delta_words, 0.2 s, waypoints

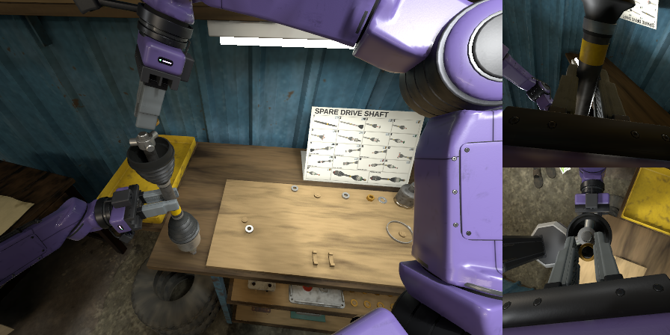R -175 202 322, -42 89 -18, -41 -1 91, 23. L -184 424 319, 97 -1 25, -25 -1 97, 25. Base. Head -23 45. Camera 713, 0 71 71, 100 0 0

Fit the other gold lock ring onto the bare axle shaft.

R left 5 down 3 near 3 close 22 L up 1 tipaway 0 close 10 B500500500 E500500
